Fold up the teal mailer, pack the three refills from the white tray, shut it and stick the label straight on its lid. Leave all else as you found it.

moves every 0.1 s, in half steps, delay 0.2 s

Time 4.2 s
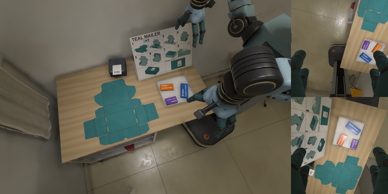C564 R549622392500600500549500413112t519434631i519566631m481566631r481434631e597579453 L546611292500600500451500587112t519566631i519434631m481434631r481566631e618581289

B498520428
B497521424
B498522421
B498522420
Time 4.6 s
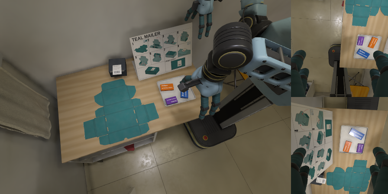C564 R562622406500600500531500405112t519434631i519566631m481566631r481434631e622579457 L539611309500600500469500595112t519566631i519434631m481434631r481566631e609581293

B498522421
B497521424
B498520428
B498518434
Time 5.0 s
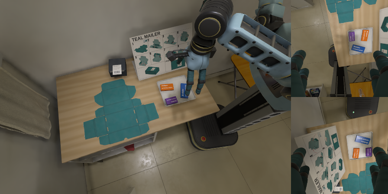C564 R580622420500600500508500400112t519434631i519566631m481566631r481434631e650579456 L536611330500600500492500600112t519566631i519434631m481434631r481566631e600582299

B498516442
B498514452
B499511462
B499507473
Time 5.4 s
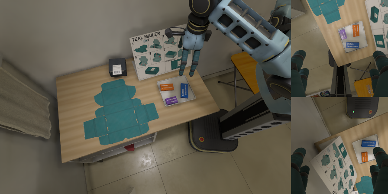C564 R597622427500600500490500401112t519434631i519566631m481566631r481434631e671579450 L537611348500600500510500599112t519566631i519434631m481434631r481566631e594582304

B499503486
B499503493
B500509488
B500519475
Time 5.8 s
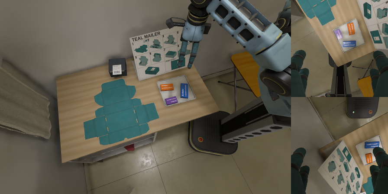C564 R603622429500600500483500401112t519434631i519566631m481566631r481434631e677579448 L538611354500600500517500599112t519566631i519434631m481434631r481566631e592582306

B501530462
B501539450
B502547440
B502552432
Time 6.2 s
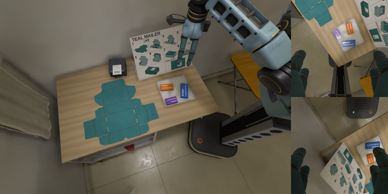C564 R610622426500600500475500403112t519434631i519566631m481566631r481434631e686579435 L538611356500600500525500597112t519566631i519434631m481434631r481566631e587581302

B503556426
B504559423
B504560422
B503559424
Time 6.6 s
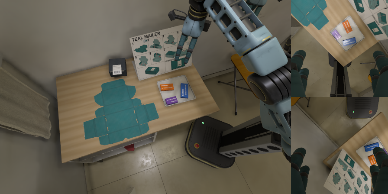C564 R624622414500600500456500410112t519434631i519566631m481566631r481434631e701579407 L539611360500600500544500590112t519566631i519434631m481434631r481566631e576582298

B503556427
B503551434
B502544442
B501536453
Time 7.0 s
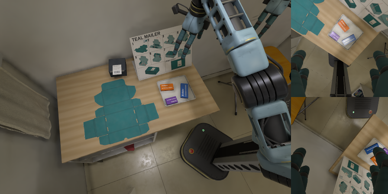C564 R635622397500600500437500422112t519434631i519566631m481566631r481434631e709579375 L541611364500600500563500578112t519566631i519434631m481434631r481566631e564582296

B500527464
B500517477
B500508490
B501506497
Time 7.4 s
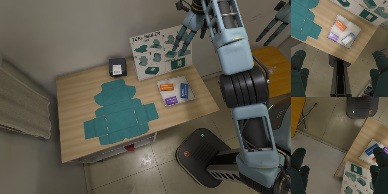C564 R640622388500600500428500431112t519434631i519566631m481566631r481434631e711579358 L542611366500600500572500569112t519566631i519434631m481434631r481566631e558582296

B503514496
B506526492
B509537488
R486494486 B511546486
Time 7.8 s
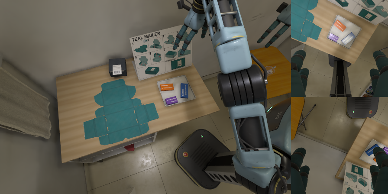C564 R640623387499600500426499432112t519434631i519566631m481566631r481434631e707579354 L542611367499600499574501568112t519566631i519434631m481434631r481566631e553581294

B512554483
B513560481
B515564480
B516566479
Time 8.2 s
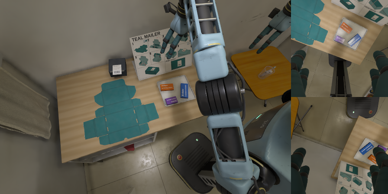C564 R623622373500600500423500436112t519434631i519566631m481566631r481434631e691579340 L524611358500600500577500564112t519566631i519434631m481434631r481566631e534581287

B516567479
B515565479
B514562481
B513556482
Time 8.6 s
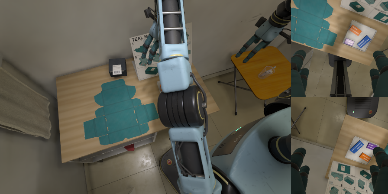C564 R607622361500600500420500440112t519434631i519566631m481566631r481434631e670579322 L507611352500600500580500560112t519566631i519434631m481434631r481566631e511582279

B512550484
B510541487
B507531490
B504520494
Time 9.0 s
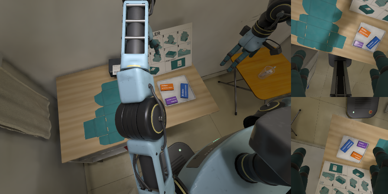C564 R590622351500600500417500445112t519434631i519566631m481566631r481434631e653579310 L490611347500600500583500555112t519566631i519434631m481434631r481566631e492581274

B502510497
hold
B500501500
B500501499
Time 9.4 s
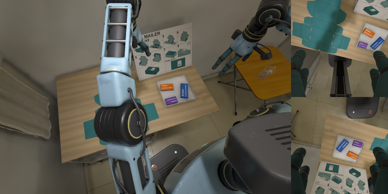C564 R584622348500600500416500446112t519434631i519566631m481566631r481434631e649579306 L484611345500600500584500554112t519566631i519434631m481434631r481566631e487581273

B501503499
B501504499
B501506499
B501506498
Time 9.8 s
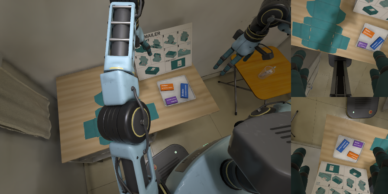C564 R585622348500600500416500446112t519434631i519566631m481566631r481434631e648579306 L485611346500600500584500554112t519566631i519434631m481434631r481566631e486581273

B501507498
B502507497
B502508497
B502508497
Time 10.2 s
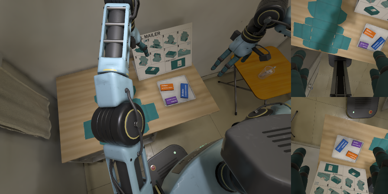C564 R583622346500600500415500447112t519434631i519566631m481566631r481434631e646579304 L483611345500600500585500553112t519566631i519434631m481434631r481566631e484581272

B502509498
B502509497
B502510497
B502510497
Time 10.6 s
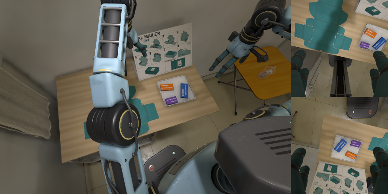C564 R580622345500600500415500447112t519434631i519566631m481566631r481434631e642579302 L480611344500600500585500553112t519566631i519434631m481434631r481566631e480581271

B502511497
B502511496
B503511496
B503511497
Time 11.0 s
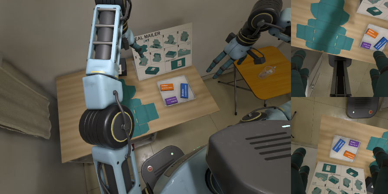C564 R577622343500600500415500448112t519434631i519566631m481566631r481434631e639579300 L477611343500600500585500552112t519566631i519434631m481434631r481566631e477581271

B502511497
B502511497
B502510496
B502510497
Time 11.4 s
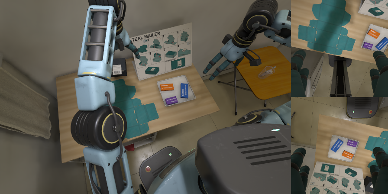C564 R574622342500600500414500449112t519434631i519566631m481566631r481434631e635579297 L474611343500600500586500551112t519566631i519434631m481434631r481566631e472581270

B502509497
B502509497
B502509497
B502508498
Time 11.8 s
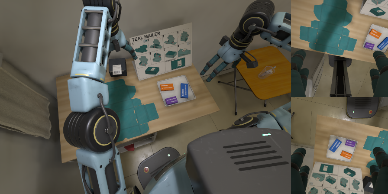C564 R571622340500600500414500450112t519434631i519566631m481566631r481434631e632579295 L471611342500600500586500550112t519566631i519434631m481434631r481566631e469581269

B502507498
B501507498
B501506498
B501505498
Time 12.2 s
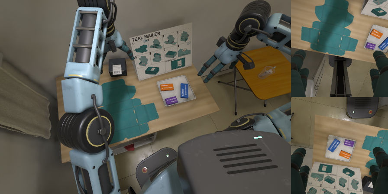C564 R568622339500600500413500450112t519434631i519566631m481566631r481434631e629579294 L468611341500600500587500550112t519566631i519434631m481434631r481566631e466581269

B501504498
B501503499
B501502500
hold
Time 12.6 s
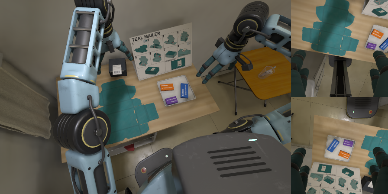C564 R567622338500600500413500451112t519434631i519566631m481566631r481434631e628579293 L467611341500600500587500549112t519566631i519434631m481434631r481566631e465581269

hold
hold
hold
hold
hold
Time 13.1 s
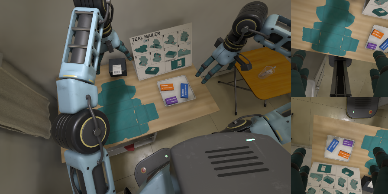C564 R566622338500600500413500451112t519434631i519566631m481566631r481434631e627579293 L467611341500600500587500549112t519566631i519434631m481434631r481566631e464581268

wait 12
L499500496
L503508499501500496500
L511524504500500489500
L524546510499500478500
L540568518499498466500
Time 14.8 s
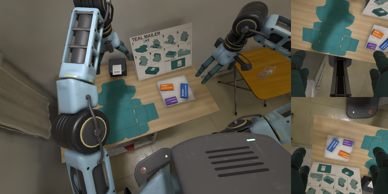C564 R567622338500600500413500451112t519434631i519566631m481566631r481434631e627579293 L467612341501600500587499549112t519566631i519434631m481434631r481566631e464582269

L562588524498496453500
L584600525498492440500e447556519
L607602523497486425500e433568517
L625590518493480411500e423586513
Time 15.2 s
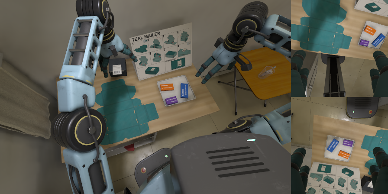C564 R567622338500600500413500451112t519434631i519566631m481566631r481434631e627579293 L474623345519598499585484550112t519566631i519434631m481434631r481566631e459587271

L638566512489470399500e418598509
L641530509483462386500e415614502
L629488507476452375500e410626490
L607442508467446365500e416640479
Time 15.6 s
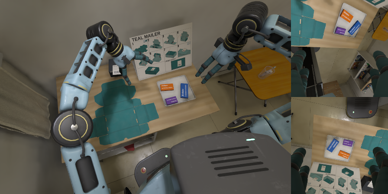C564 R566622338500600500413500451112t519434631i519566631m481566631r481434631e627579293 L495637348562578499563451560112t519566631i519434631m481434631r481566631e446601273

Re496502501 L573402511455442357500e426656470
L533374516445444347500
L487366525433448341500
L442382537422452337500
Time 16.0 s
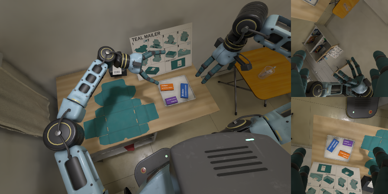C564 R567622338500600500413500451112t519434631i519566631m481566631r481434631e627580292 L514627350597519514500441581112t519566631i519434631m481434631r481566631e434623269

L402424548407458336500e520682448
L373482555391466339500e541680436
L355550551381478344500e557674422
L359610533374494352500e568666407
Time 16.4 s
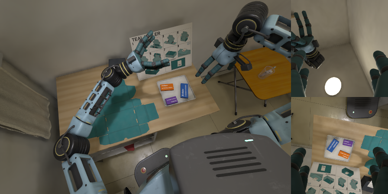C564 R567622338500600500413500451112t519434631i519566631m481566631r481434631e627579293 L506608357575453546450504586112t519566631i519434631m481434631r481566631e434650262

L378656504375512361500
L408680468384528372500e587636378
L430688433396538385500e591616367
L444690400412540406500e591594356
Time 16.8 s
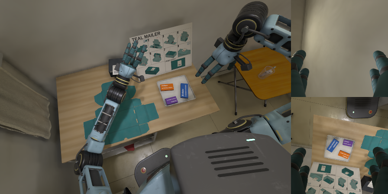C564 R566622338500600500413500451112t519434631i519566631m481566631r481434631e627579293 L484624364533456583485585551112t519566631i519434631m481434631r481566631e444674246

L443696372428540432500e585572350
L435706348442536465500e576550344
L426714319456534497500e568530344
L422714293471532522500e558510347
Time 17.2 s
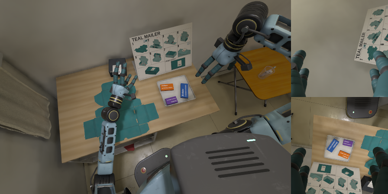C564 R567622338500600500413500451112t519434631i519566631m481566631r481434631e627579293 L473655350536484592537593502112t519566631i519434631m481434631r481566631e457688223

L426698271484534535500e550494352
L437670257495534539500e541480364
L448634255503534539500e535472377
L460598263511532536500e528466391
